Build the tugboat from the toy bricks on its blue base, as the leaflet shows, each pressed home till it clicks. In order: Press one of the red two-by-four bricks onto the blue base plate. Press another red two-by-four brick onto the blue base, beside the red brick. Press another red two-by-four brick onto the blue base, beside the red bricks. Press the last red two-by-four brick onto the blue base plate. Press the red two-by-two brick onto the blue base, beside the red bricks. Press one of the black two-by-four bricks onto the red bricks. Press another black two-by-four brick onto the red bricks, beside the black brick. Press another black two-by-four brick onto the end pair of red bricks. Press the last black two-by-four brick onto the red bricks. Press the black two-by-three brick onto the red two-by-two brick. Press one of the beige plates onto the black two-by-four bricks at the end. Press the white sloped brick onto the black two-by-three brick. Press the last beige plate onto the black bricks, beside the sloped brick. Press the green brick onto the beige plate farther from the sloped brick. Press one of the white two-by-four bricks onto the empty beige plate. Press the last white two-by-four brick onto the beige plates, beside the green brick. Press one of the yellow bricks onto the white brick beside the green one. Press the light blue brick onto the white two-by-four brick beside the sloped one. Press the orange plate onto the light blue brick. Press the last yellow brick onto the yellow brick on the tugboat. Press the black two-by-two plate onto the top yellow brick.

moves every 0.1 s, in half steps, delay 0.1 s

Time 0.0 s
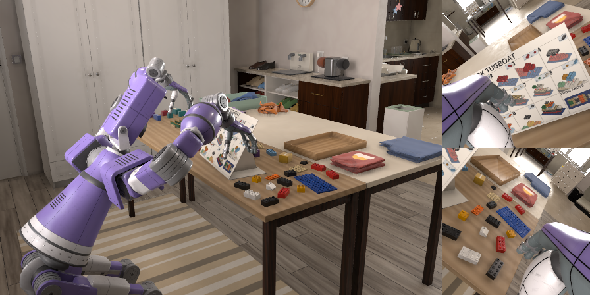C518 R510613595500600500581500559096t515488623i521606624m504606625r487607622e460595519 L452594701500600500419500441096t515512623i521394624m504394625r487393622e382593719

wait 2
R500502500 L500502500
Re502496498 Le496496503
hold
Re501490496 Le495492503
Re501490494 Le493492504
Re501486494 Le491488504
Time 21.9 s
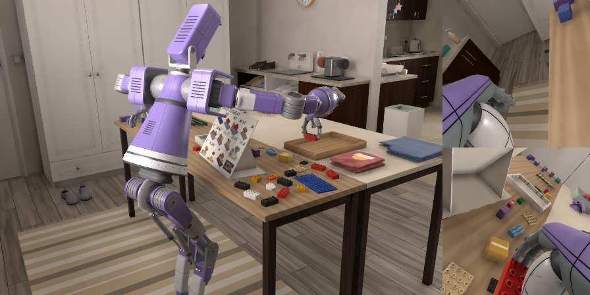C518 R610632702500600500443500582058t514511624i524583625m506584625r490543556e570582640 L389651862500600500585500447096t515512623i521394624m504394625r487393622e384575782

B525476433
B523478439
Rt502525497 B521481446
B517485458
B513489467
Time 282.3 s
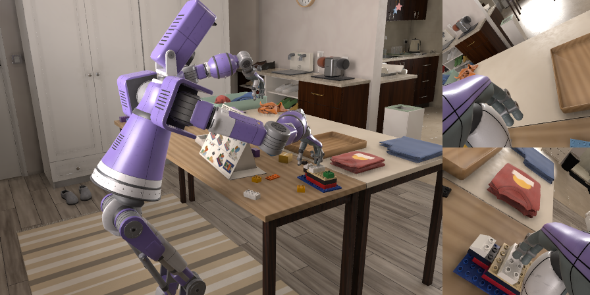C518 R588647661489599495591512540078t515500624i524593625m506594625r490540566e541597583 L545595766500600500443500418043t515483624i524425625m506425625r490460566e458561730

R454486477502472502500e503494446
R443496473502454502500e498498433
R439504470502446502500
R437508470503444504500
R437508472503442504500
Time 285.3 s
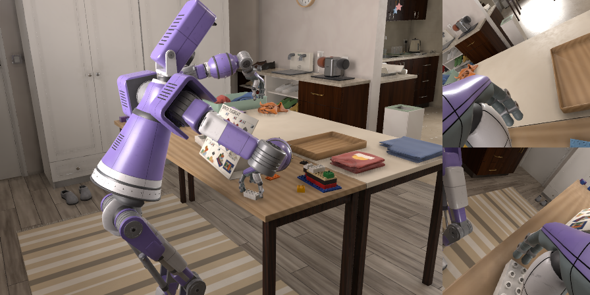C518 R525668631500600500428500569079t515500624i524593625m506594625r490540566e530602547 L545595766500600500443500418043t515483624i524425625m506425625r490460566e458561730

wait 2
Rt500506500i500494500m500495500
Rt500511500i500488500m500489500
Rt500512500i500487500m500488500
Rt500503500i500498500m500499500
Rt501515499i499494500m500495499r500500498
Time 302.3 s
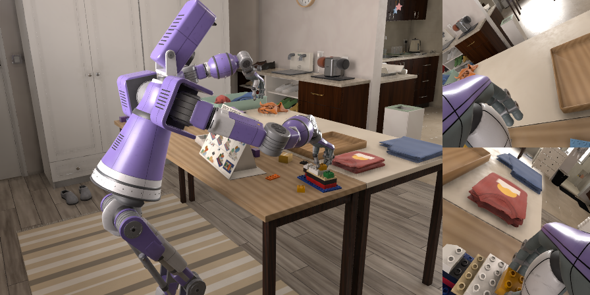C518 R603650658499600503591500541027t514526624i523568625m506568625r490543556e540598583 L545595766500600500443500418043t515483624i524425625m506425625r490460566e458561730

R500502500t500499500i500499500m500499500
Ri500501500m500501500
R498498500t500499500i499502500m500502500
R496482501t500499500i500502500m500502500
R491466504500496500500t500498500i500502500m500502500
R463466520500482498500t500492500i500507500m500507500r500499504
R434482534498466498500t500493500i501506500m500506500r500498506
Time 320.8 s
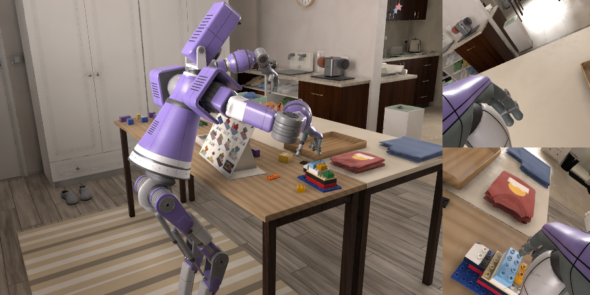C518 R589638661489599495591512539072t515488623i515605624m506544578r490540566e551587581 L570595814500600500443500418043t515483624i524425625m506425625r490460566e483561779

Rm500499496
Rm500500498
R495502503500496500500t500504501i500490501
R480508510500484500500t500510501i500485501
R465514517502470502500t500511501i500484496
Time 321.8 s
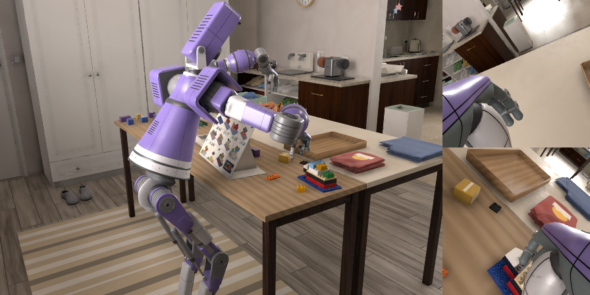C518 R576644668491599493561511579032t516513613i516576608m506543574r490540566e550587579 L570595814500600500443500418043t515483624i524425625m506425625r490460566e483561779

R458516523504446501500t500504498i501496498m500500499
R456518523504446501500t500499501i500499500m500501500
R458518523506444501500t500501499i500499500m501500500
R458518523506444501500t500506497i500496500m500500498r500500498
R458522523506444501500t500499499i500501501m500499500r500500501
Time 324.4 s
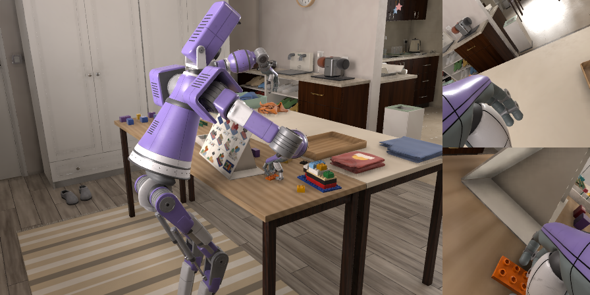C518 R554674681500600500441500581026t516518607i517575607m506543574r490540566e553605595 L570595814500600500443500418043t515483624i524425625m506425625r490460566e483561779

hold
Rt500503500i500497500
Rt500505500i500495500
Rt501505500
Ri501495501
Ri501495501
hold
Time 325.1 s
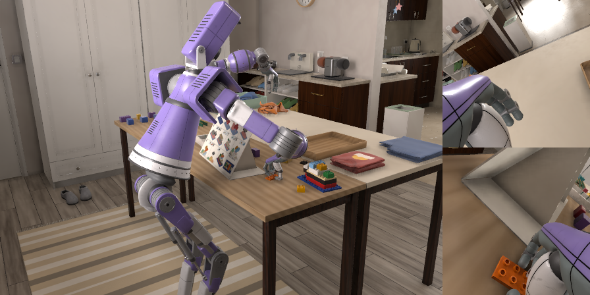C518 R554674681500600500441500581018t517523607i517569608m506543574r490540566e553605595 L570595814500600500443500418043t515483624i524425625m506425625r490460566e483561779

Rt500503500i500495500
Rt500500499i500499499r500500499
Rt500503498i500497498m500500497r500500497
hold
Rt500504499i500496499m500500497r500500497
Rm500500497r500500497
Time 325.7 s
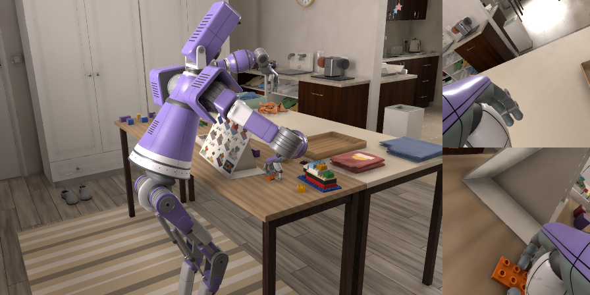C518 R554674681500600500441500581016t517525606i517567607m506544571r490540563e553605595 L570595814500600500443500418043t515483624i524425625m506425625r490460566e483561779

Ri501495499m500500497r500500497
Rt500502499m500500497r500500497
hold
R500500500m500500497r500501498
R500490500
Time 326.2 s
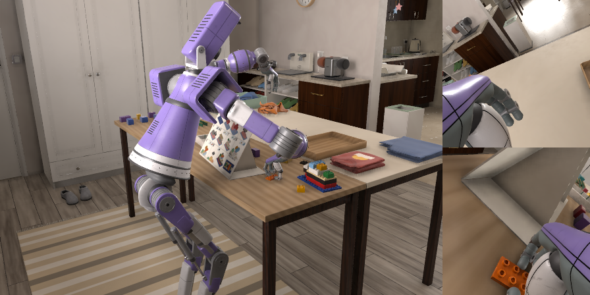C518 R554674681500600500441500581016t517525606i518567608m506544567r490541559e553605595 L570595814500600500443500418043t515483624i524425625m506425625r490460566e483561779

R500476500
R500460500m500501499r500501499
R502446500500502500500
R512430498500504500500
R525424493498508500500
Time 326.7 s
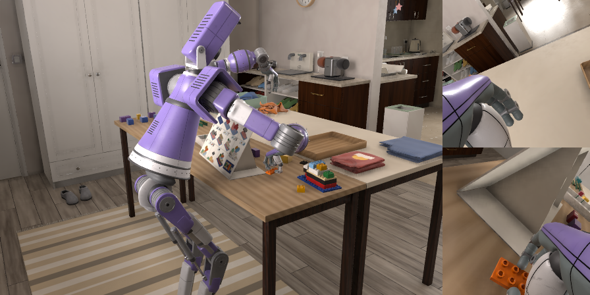C518 R555662681500600500442500582016t517525607i518567608m506545565r490542558e554600593 L570595814500600500443500418043t515483624i524425625m506425625r490460566e483561779

R546428486498510500500
R567434478500512500500
R581450475500512502500
R588464472500512502500e510474498
R594474470500510500500
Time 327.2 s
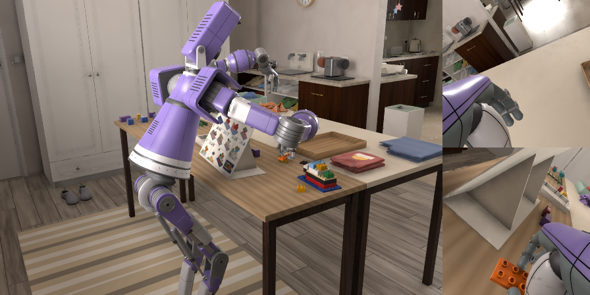C518 R572647675499600500451500587016t517525607i518567608m506545565r490542558e556592590 L570595814500600500443500418043t515483624i524425625m506425625r490460566e483561779

R596476470500510498500
R594480470500512500500
R587488474500512500500
R577502476498510498500
R561514481498506498500
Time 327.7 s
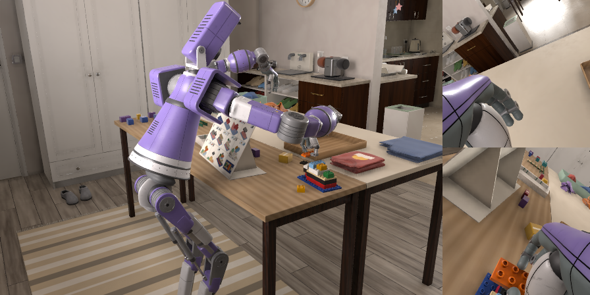C518 R596643668499600500460500592016t517525607i518567608m506545565r490542558e559591594 L570595814500600500443500418043t515483624i524425625m506425625r490460566e483561779

R536526488
R515530495500502498500
R502522500
hold
hold
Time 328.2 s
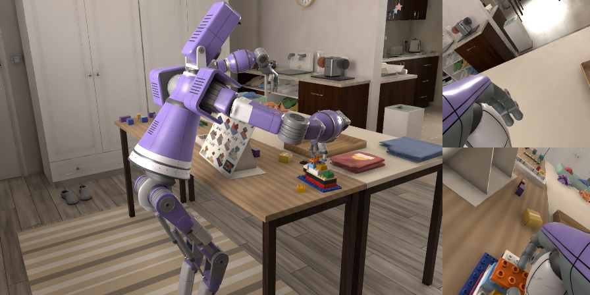C518 R600648666500600500461500592016t517525607i518567608m506545565r490542558e560593597 L570595814500600500443500418043t515483624i524425625m506425625r490460566e483561779

hold
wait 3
R500504498
R500508498
R500510498
R500508500500498500500
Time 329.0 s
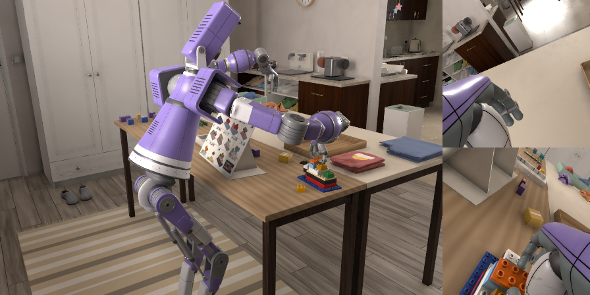C518 R600650666500600500461500592016t517525607i518567608m506545565r490542558e559593596 L570595814500600500443500418043t515483624i524425625m506425625r490460566e483561779

R500506500
R500506500
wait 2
Ri500496499
R500500500t500501500i500499500
Rt500499500i500501500
R500498500t500498500
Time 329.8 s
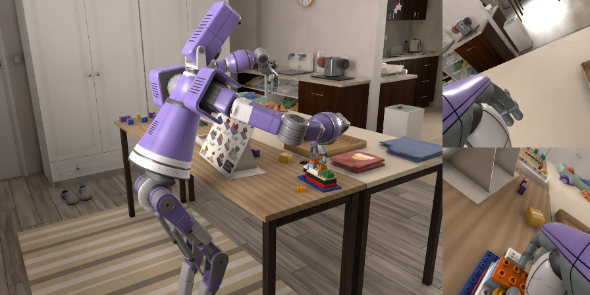C518 R600651666500600500460500592016t517525607i517568608m506545565r490542558e559594597 L570595814500600500443500418043t515483624i524425625m506425625r490460566e483561779

R500494500t500497500i500502500
R500486500t500497500i500503500
R500480500t499495500i499506500m500499502r500499502
R500474500t499495500i499507500m500499505r500499505
R500472500t499496500m500500506r500499506
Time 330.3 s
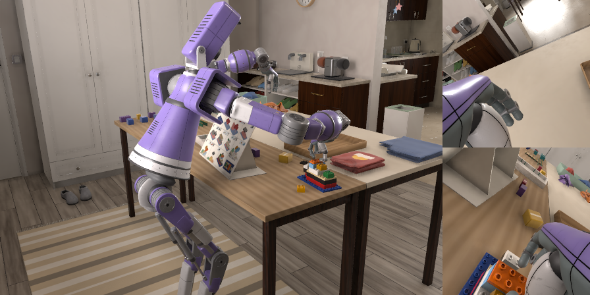C518 R600647666500600500460500592025t517519607i517574608m506544567r490541560e560592596 L570595814500600500443500418043t515483624i524425625m506425625r490460566e483561779

R500472500m500500506r500499505
R500478500m500500505r500499503
R500484500r500500502
R500490500
hold
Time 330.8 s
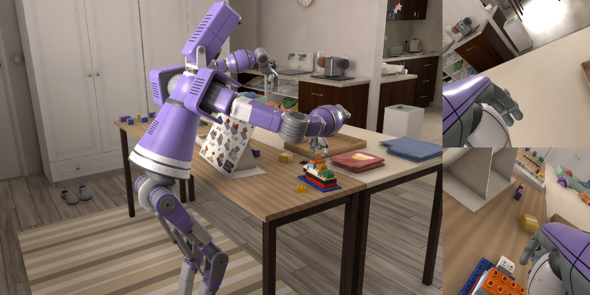C518 R600641666500600500460500592029t516517607i516577608m506544574r490540565e560591595 L570595814500600500443500418043t515483624i524425625m506425625r490460566e483561779

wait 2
Rt500500501i500501502m500500501
Rt501496508i500507510m499501512
Rt502487515i502518516m498513534
Rt498477515i504524513m499544547
Rt498477508i507519505m501557536
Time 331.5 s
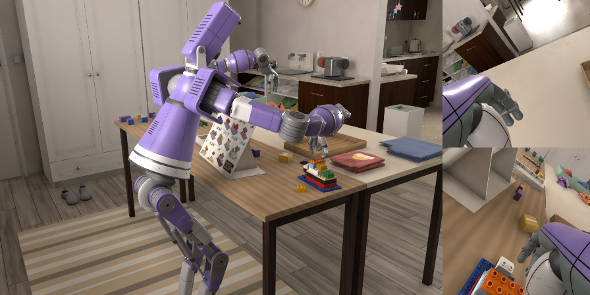C518 R600641666500600500460500592059t517503622i518597625m504558611r490541566e560591595 L570595814500600500443500418043t515483624i524425625m506425625r490460566e483561779

Ri506508500m502545515
Rt500494498i503502499m501524501
Rt500498499i501501500
hold
Rt499505501i501499500m500498500
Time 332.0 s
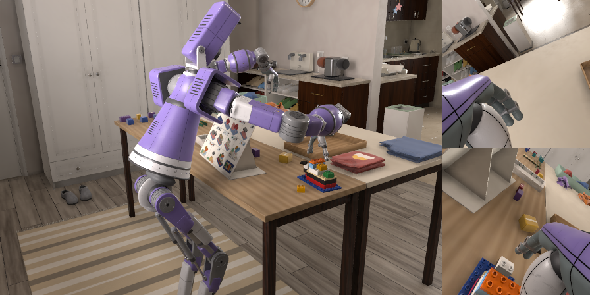C518 R600641666500600500460500592096t515488623i523605625m506606625r490541566e560591595 L570595814500600500443500418043t515483624i524425625m506425625r490460566e483561779

R504500491498500498500t500511502i500492501m500492500e501490496
R510498478493500497500t500510501i500488501m500488500
R515498464489502496500t500507500i500495500m500495500
R516500460487502495500t500504500i500496500m500495500
R515504462487500495500t500506501m500497500
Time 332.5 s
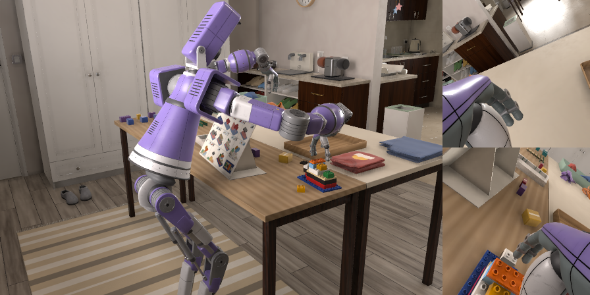C518 R603641659503600493461508592080t515500624i524595626m506596625r490541566e560588594 L570595814500600500443500418043t515483624i524425625m506425625r490460566e483561779

R511508473t500501500i500499500m500499500
R505516487495500503500i500499500m500499500
R503524495494502509500
R502534500492502512500
R502544500492500510500i500499500
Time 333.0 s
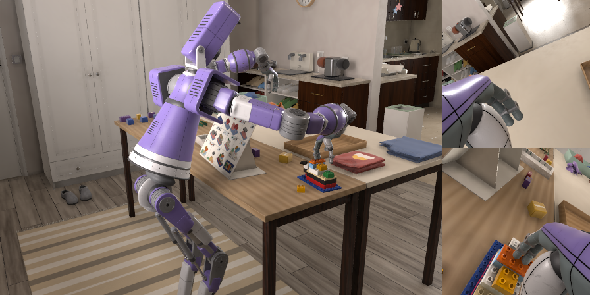C518 R604643656498599489461509592076t515501624i524592625m506592625r490541566e561589596 L569595814500600500443500418043t515483624i524425625m506425625r490460566e483561779

R500546498495498497500
R497544495498498478500
R496534493m500502501
R499524494488500492500m500502501
R501518496i499501501
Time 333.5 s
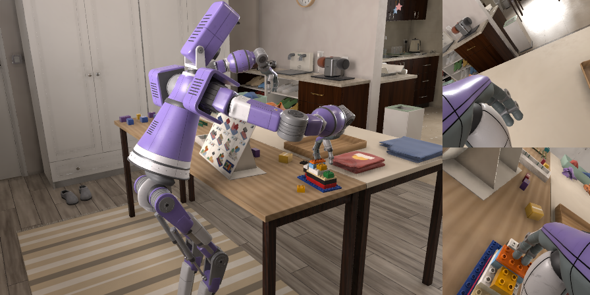C518 R604643656504600494461507592075t515501624i524592625m506592625r490541566e559589593 L569595814500600500443500418043t515483624i524425625m506425625r490460566e483561779

R503510493i499501501
R501502494i499501501
R501494496
R502494498i500498501m500500499
hold
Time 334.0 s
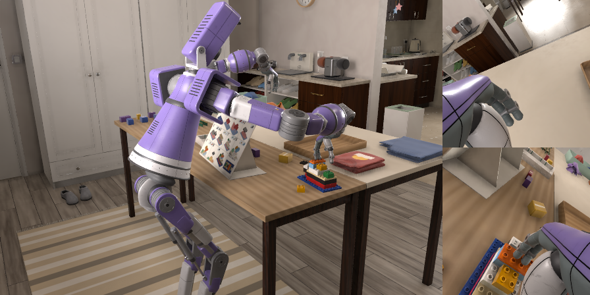C518 R605642655504599489461512591076t515501624i523593626m506593626r490541566e559588593 L570595814500600500443500418043t515483624i524425625m506425625r490460566e483561779

Ri500499500
hold
hold
R498502502
R497506505500500502500
R499516504499500504500
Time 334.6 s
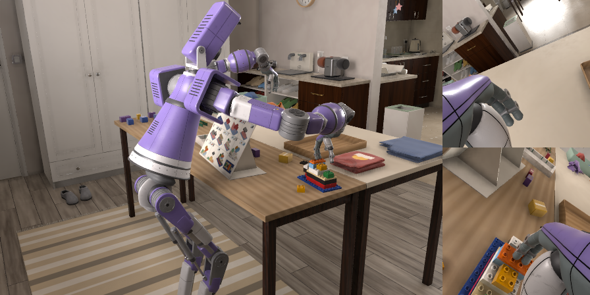C518 R605642655505599489461512591076t515501624i523592626m506593625r490541566e559588593 L570595814500600500443500418043t515483624i524425625m506425625r490460566e483561779

R502524502496500509500
R502530502495502513500
R502540500492502512500i500501499m500501501
R500542498495500497500i500503499e498506500
R495540495500498480500m500504502
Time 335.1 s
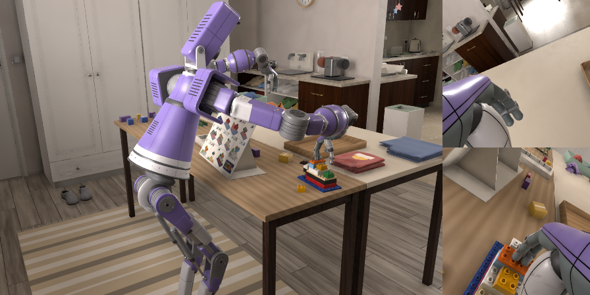C518 R605644656497599489461508592072t515501624i524588625m507589623r490541566e561589597 L569595814500600500443500418043t515483624i524425625m506425625r490460566e483561779

R494530493498498482500i500506500m499506503
R499520494491500494500i499507500
R501512496488500500500i500507500m500506502
R501506496i500507500m500506502
R501498496492500500500i500507500m500506502
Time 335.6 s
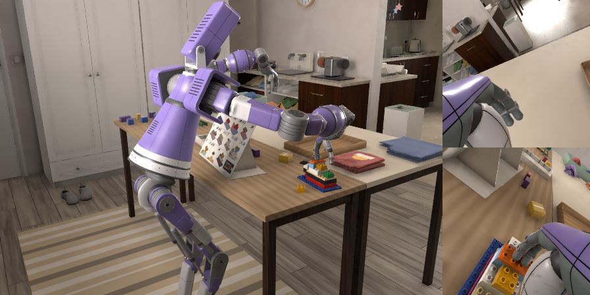C518 R605643656504600492461509592075t515501624i523591625m506591625r490541566e559588593 L570595814500600500443500418043t515483624i524425625m506425625r490460566e483561779

R499492496
R500492500
Ri500499500m500501500
Ri500496500m500497499
Ri500496500
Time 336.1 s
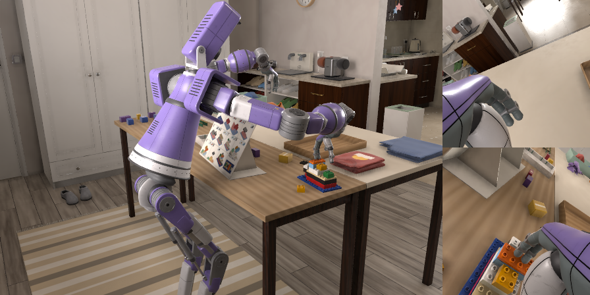C518 R605642655504599489461512591080t515501624i523596625m506596627r490541566e559588593 L570595814500600500443500418043t515483624i524425625m506425625r490460566e483561779

Rm500497499
R507498505
R514496509
R517500511
R514508509
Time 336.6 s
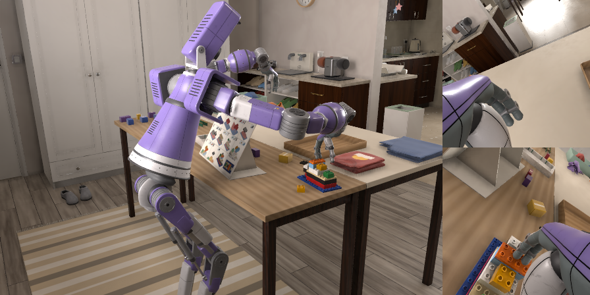C518 R606641656504599489461512591076t515501624i523593625m506593626r490541566e561588596 L570595814500600500443500418043t515483624i524425625m506425625r490460566e483561779

R509518504499500504500
R505526503496502509500
R502532502494502511500
R502538500492502512500
R499538496497500496500
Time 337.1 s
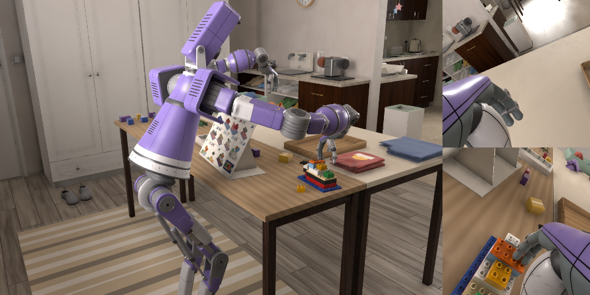C518 R608644658498599488461510592074t515501624i524590625m506591625r490541566e563590602 L570594814500600500443500418043t515483624i524425625m506425625r490460566e483561779

R496534493502498479500
R496526493498498482500i500505500m499504501
R499516494493500495500i500505501m499504501
R501508496490500500500
R501500496
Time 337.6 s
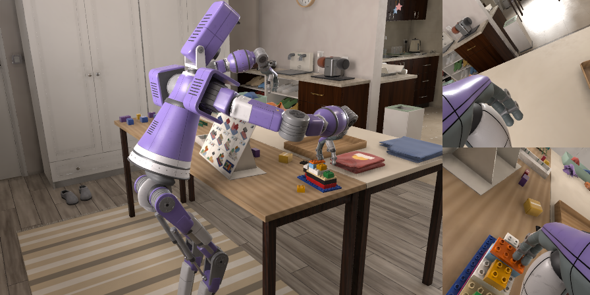C518 R608644657504600492461509592075t515501624i523591625m506592625r490541566e561590597 L570595814500600500443500418043t515483624i524425625m506425625r490460566e483561779

R501494496i500503500m500502501
R501488496
R500488498m500499500
Ri500499499m500498499
Ri500498499
